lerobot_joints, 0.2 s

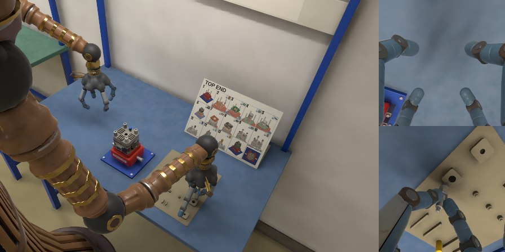R joints 54 15 -63 84 13 -90 -101, 605 -281 61, 0 0 -100, -32 95 0, 5, tips 0 -11 179, 135 0 167, 2 13 178, -139 0 163. L joints 73 70 -129 103 57 -60 -43, 499 396 115, 0 0 -100, -1 100 0, 101, tips 0 60 179, 61 0 179, 0 -60 179, -60 0 179. Torso joints 692. Base. Camera 73 -745 1108, 49 52 -69, 78 -62 9
{"right_j1.pos": 54.4, "right_j2.pos": 15.2, "right_j3.pos": -63.0, "right_j4.pos": 83.9, "right_j5.pos": 13.4, "right_j6.pos": -90.5, "right_j7.pos": -101.0, "right_grip.pos": 2, "right_thumb_x.pos": 0.0, "right_thumb_y.pos": -11.1, "right_thumb_z.pos": 178.9, "right_index_x.pos": 134.8, "right_index_y.pos": -0.2, "right_index_z.pos": 166.9, "right_middle_x.pos": 1.7, "right_middle_y.pos": 13.1, "right_middle_z.pos": 178.5, "right_ring_x.pos": -139.4, "right_ring_y.pos": -0.2, "right_ring_z.pos": 163.4, "left_j1.pos": 72.6, "left_j2.pos": 69.7, "left_j3.pos": -129.2, "left_j4.pos": 102.9, "left_j5.pos": 57.1, "left_j6.pos": -60.0, "left_j7.pos": -42.8, "left_grip.pos": 52, "left_thumb_x.pos": 0.0, "left_thumb_y.pos": 60.3, "left_thumb_z.pos": 178.6, "left_index_x.pos": 60.6, "left_index_y.pos": 0.5, "left_index_z.pos": 179.0, "left_middle_x.pos": -0.2, "left_middle_y.pos": -60.3, "left_middle_z.pos": 178.6, "left_ring_x.pos": -60.4, "left_ring_y.pos": 0.4, "left_ring_z.pos": 178.8, "t1.pos": 691.9, "forward.pos": 0.0, "left.pos": 0.0, "turn_left.pos": 0.0}

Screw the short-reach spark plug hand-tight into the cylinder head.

{"right_j1.pos": 55.5, "right_j2.pos": 14.3, "right_j3.pos": -63.2, "right_j4.pos": 84.7, "right_j5.pos": 12.6, "right_j6.pos": -91.0, "right_j7.pos": -101.8, "right_grip.pos": 0, "right_thumb_x.pos": 0.0, "right_thumb_y.pos": -8.1, "right_thumb_z.pos": 177.4, "right_index_x.pos": 138.9, "right_index_y.pos": -0.2, "right_index_z.pos": 163.6, "right_middle_x.pos": 0.5, "right_middle_y.pos": 9.1, "right_middle_z.pos": 176.5, "right_ring_x.pos": -139.7, "right_ring_y.pos": -0.2, "right_ring_z.pos": 163.3, "left_j1.pos": 72.6, "left_j2.pos": 69.7, "left_j3.pos": -129.2, "left_j4.pos": 102.9, "left_j5.pos": 57.1, "left_j6.pos": -60.0, "left_j7.pos": -42.8, "left_grip.pos": 52, "left_thumb_x.pos": 0.0, "left_thumb_y.pos": 60.4, "left_thumb_z.pos": 178.6, "left_index_x.pos": 61.5, "left_index_y.pos": 0.5, "left_index_z.pos": 179.0, "left_middle_x.pos": -0.2, "left_middle_y.pos": -60.0, "left_middle_z.pos": 178.6, "left_ring_x.pos": -60.5, "left_ring_y.pos": 0.4, "left_ring_z.pos": 178.7, "t1.pos": 691.9, "forward.pos": 0.0, "left.pos": 0.0, "turn_left.pos": 0.0}
